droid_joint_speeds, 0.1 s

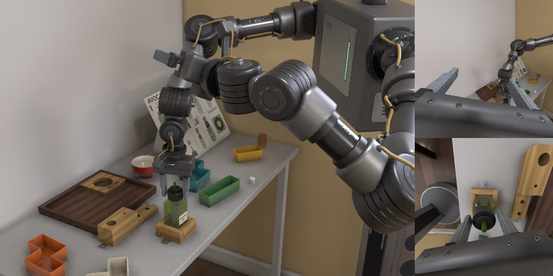R joints 86 3 -127 75 -53 5 -83, 544 -91 890, 0 0 -100, 93 -38 0, 55. L joints 51 59 -18 111 -48 27 -123, 538 248 1374, 35 -93 -7, -86 -29 -41, 110. Torso joints 874. Camera 624 1218 1646, -12 -91 -40, -99 13 1

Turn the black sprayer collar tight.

[0.01, 0.01, 0.00, 0.01, 0.01, 0.00, -2.03, 0.50, 0.00, 0.00, 0.00, 0.00, 0.00, 0.00, 0.00, 0.00, -0.002]
